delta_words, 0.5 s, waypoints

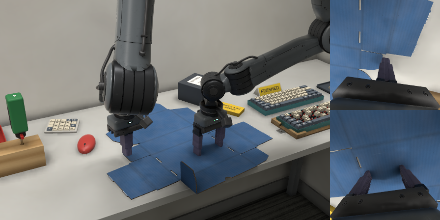R 146 704 1090, 0 100 0, -81 0 -59, 80. L -104 677 1021, 1 100 1, -82 1 -58, 0. Base. Camera 1518, 1 47 88, 100 -1 0

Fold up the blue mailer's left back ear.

R right 1 down 8 near 1 tipaway 0 close 1 L left 7 down 30 away 14 tipaway 0 open 1 B500500500
